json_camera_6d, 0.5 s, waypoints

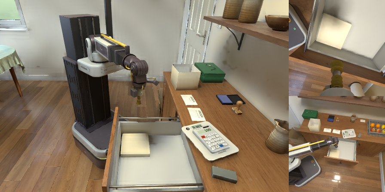R -29 38 897, -3 87 50, 61 41 -68, 40. Camera 806, 3 -87 -50
{"arm": {"position": [-0.029, 0.038, 0.897], "rotation": [0.792, -0.281, 0.542, 0.610, 0.411, -0.678], "gripper": 0.040}}

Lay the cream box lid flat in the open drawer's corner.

{"done": true}
